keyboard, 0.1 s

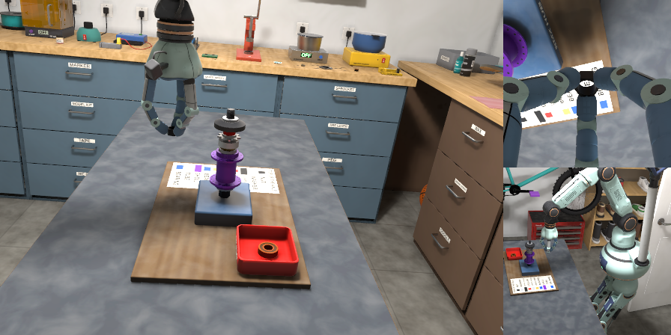R -117 254 741, 0 100 -1, -75 0 66, 14, tips 0 -15 146, 12 7 146, -13 7 146. Base. Camera 1271, 4 40 92, 100 -9 0

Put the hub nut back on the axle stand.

> d5 r20 s1 q4 x14
